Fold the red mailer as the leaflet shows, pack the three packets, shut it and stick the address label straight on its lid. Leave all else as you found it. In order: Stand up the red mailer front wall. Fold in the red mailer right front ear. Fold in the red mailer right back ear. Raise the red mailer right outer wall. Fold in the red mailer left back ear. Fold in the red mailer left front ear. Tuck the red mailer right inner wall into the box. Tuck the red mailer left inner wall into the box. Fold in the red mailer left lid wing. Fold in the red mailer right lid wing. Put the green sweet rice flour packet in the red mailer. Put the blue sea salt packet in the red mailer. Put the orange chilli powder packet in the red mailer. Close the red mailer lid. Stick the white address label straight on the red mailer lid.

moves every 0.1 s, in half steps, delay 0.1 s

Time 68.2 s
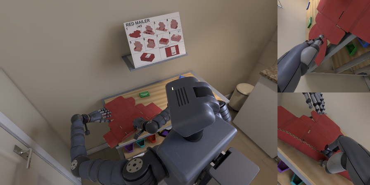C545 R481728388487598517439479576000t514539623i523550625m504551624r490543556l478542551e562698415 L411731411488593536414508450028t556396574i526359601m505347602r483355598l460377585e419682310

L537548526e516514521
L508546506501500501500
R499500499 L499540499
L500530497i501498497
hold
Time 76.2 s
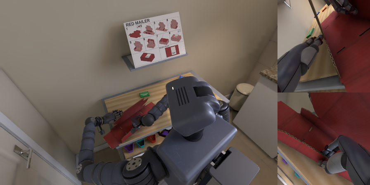C545 R480728389495600507436491576000t515537624i523548625m505549624r490543556l478542551e556678425 L438737407516596524424527440029t555396574i527357597m505347602r483355598l460377585e423690307

R515510484540500534500 L506504489506502513500t507503500
R514514485542500535500i494482491 L506508489506502513500
R515518484547500541500e485548468 L508512485508502515500t508503500
R515520484548500543500e497564460 L511516482507502517500t506503500
R509516489532500527500e505550469 L511518485
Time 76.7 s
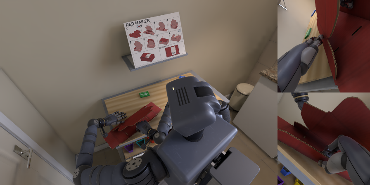C545 R483729386463582543447443563000t515537624i524548625m505549624r490543556l478542551e553686420 L439737404505596529422522442028t554395574i527357597m505347602r483355598l460377585e421689302

L509518492501502507500t508504501
hold
Ri493481490 L506514500500502506500t511506502
R497504503497500497500 L498506507496502498500t513507502
R496502504491500492500 L490498516494502490500t516508503
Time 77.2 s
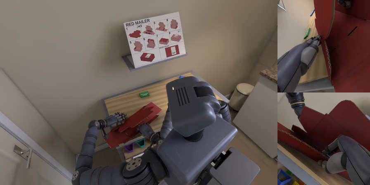C545 R484730385457574551452433557000t515537624i524549625m505549624r490543556l478542551e553692416 L440738403505595530421522442027t549394573i527357597m505347602r483355598l460377585e421689299

R491498511478500482500 L481496527489500478500t515507503
R486496515468500470500 L474498534488498471500t514507501
R483494520457500461500e518470527 L469502541493494477500t508504500
R482496524449500457500e517464528 L463510543498490486500t502501500
R480498526446500454500t507537480i493480489m500488492e513466523 L464516540500490494500
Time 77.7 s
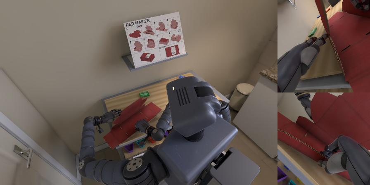C545 R482728387476593528440463571000t515537624i524548625m505549624r490543556l478542551e556689420 L435737411524595522429533438035t567402575i527357597m505347602r483355598l460377585e424690312

R480500523449500457500e506474516 L467518535500492497500
R488502513468500473500 L479512521500494500500t493496500
Rm499489494 Lt491495499
Lt491496499
R500502500
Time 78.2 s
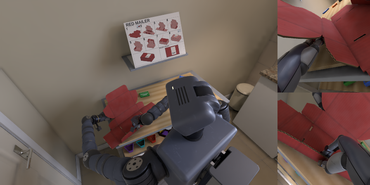C545 R480728390500600500435500576000t515537624i524548625m505549624r490543556l478542551e558683424 L430740417525594523433534434031t559398575i527357597m505347602r483355598l460377585e428689321

L500500500t498499500
R499504501497500497500 L495500497
R494504508485500486500 L469498474500500503500
R491506514472500477500 L441496451501500504500
R488508516466500471500 L423496437501502507500t501500500
